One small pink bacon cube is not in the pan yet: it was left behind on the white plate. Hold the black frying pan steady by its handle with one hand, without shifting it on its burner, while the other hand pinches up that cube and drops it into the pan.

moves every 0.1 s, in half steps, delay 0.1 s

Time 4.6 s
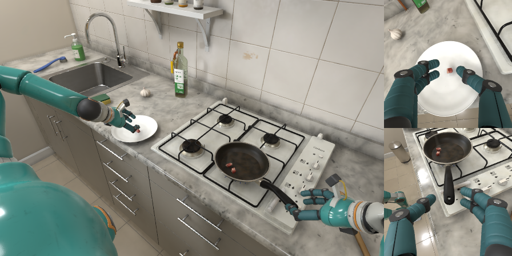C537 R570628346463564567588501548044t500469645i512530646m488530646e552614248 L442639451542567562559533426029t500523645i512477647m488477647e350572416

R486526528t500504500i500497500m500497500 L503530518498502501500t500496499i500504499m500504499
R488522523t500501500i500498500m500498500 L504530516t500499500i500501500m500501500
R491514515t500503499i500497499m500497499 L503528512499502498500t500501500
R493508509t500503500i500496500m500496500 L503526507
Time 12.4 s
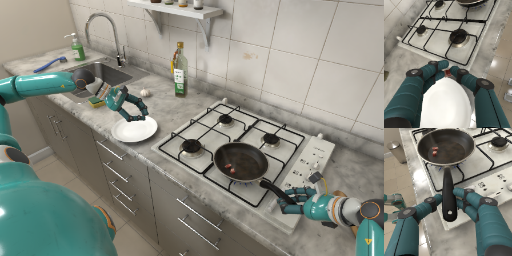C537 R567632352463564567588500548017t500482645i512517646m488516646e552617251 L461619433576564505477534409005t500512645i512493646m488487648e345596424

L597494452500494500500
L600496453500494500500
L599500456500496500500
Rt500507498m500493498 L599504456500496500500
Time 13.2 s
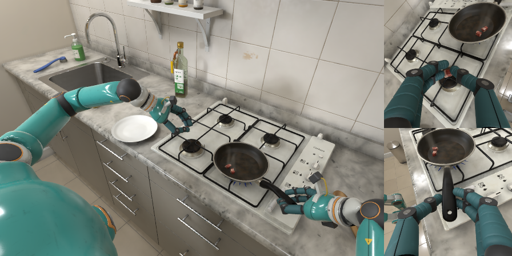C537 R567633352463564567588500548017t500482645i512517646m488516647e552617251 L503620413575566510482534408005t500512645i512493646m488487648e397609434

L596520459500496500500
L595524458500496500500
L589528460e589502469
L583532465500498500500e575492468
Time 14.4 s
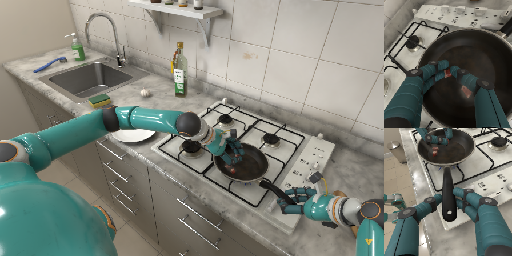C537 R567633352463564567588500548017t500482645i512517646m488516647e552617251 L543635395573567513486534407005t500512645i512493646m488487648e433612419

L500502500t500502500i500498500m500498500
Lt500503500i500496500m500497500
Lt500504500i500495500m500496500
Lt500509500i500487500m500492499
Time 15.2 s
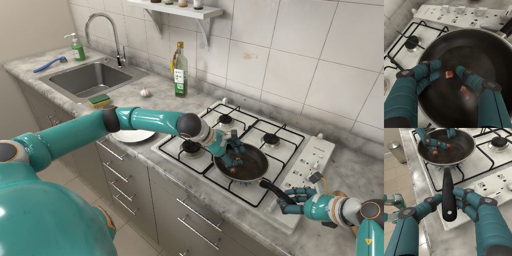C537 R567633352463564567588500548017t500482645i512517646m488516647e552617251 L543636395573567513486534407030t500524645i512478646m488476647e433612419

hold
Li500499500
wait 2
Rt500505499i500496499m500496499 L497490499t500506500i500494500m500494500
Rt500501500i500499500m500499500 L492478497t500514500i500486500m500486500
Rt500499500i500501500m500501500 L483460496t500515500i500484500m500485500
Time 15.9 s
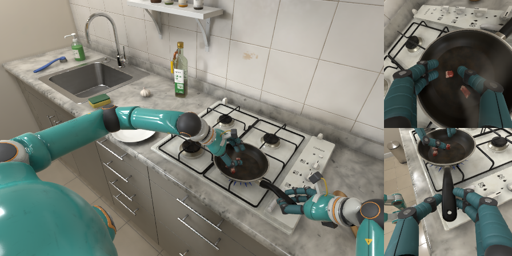C537 R567633352463564567588500548019t500481646i512517647m488517647e552617251 L542633395573567513486534407049t500534646i512468647m488468647e433611419

Rt500498500i500502500m500502500 L473444494t500511500
Rt500497500i500504500m500504500 L460434489i500494500
Rt500495500i500506500m500507500 L450430484
R502492495t500487500i500513500m500514500 L442434481498500501500
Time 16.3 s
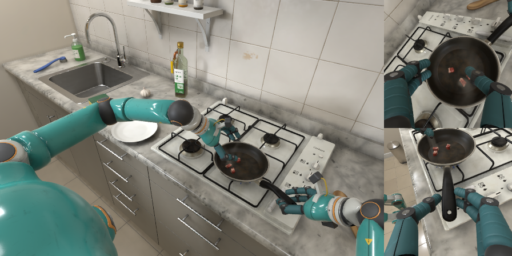C537 R567633352463564567588500548026t500478646i512521647m488520647e552617251 L534620393573566514486534407064t500541646i512460647m488460647e429604422

R505482487t500480500i500519500m500520500 L435440480m500499500
R508464473t500484500 L430446478
R508450457 L425450477
R505436446 L423456476
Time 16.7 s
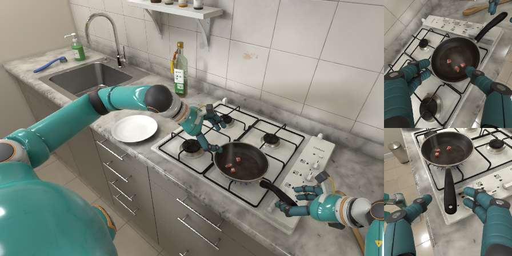C537 R569625346463564567588500548062t500460646i512539647m488539647e551613248 L518608388573567513486534407065t500541646i512460647m488460647e422597426

R496430439i500502500 L423460476
R485428435 L425466477
R477432436 L430472480
R475442446 L443478483498500501500
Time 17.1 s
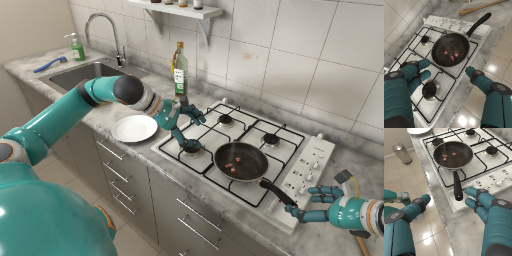C537 R565609331463564567588500548064t500459646i512540647m488540647e547605238 L500600383573567514486534407065t500541646i512460647m488460647e414592429

R478456459 L458484488
R485472474 L473490492
R490484482 L482494494
hold
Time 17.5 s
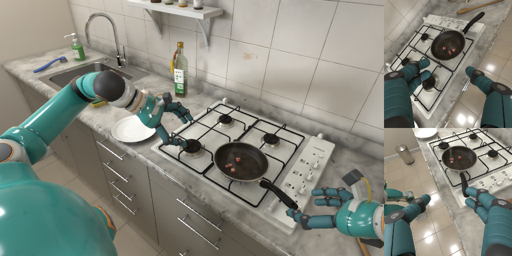C537 R562603326463564567588500548064t500459646i512540647m488540647e546605235 L495598382573567513486534407065t500541646i512460647m488460647e411590430

R499498498
hold
hold
L500500500
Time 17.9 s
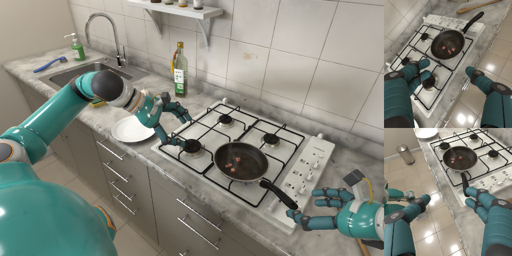C537 R562603325463565567588500548064t500459646i512540647m488540647e546605235 L495598382573567513486534407065t500541646i512460647m488460647e411590430

hold
hold
hold
hold
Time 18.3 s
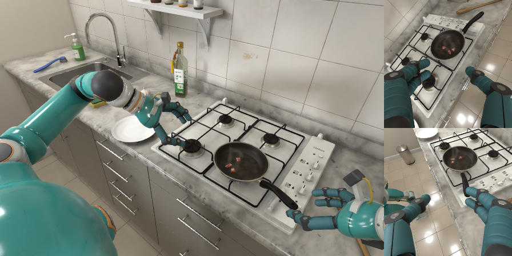C537 R562603325463564567588500548064t500459646i512540647m488540647e546605235 L495598382573567513486534407065t500541646i512460647m488460647e411590430

hold
hold
hold
hold
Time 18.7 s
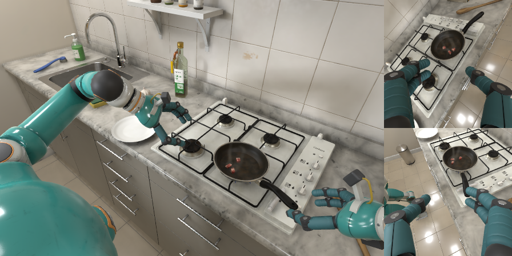C537 R562603325463564567588500548064t500459646i512540647m488540647e546605235 L495598382573567513486534407065t500541646i512460647m488460647e411590430

done
